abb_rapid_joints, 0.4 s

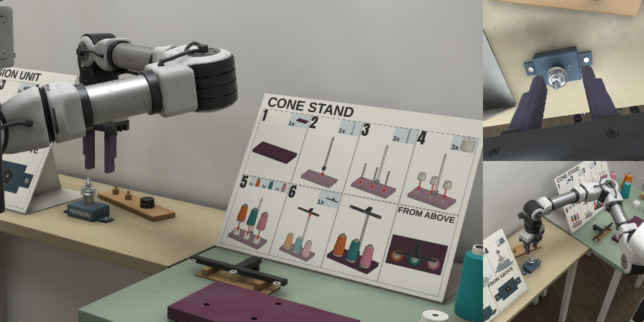R joints 40 100 -85 115 -80 90 -107, 661 138 105, 1 0 -100, 3 -100 0, 39. Torso joints 534. Camera -497 -917 479, 83 52 -23, 54 -84 4
MoveAbsJ [40.1,99.5,-84.7,114.8,-79.5,90.5,-106.8], vmax, fine, tool0;
g_MoveTo 39.0;
Set_torso [534.5];

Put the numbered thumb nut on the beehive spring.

MoveAbsJ [42.1,97.6,-87.1,103.7,-82.2,90.7,-120.1], vmax, fine, tool0;
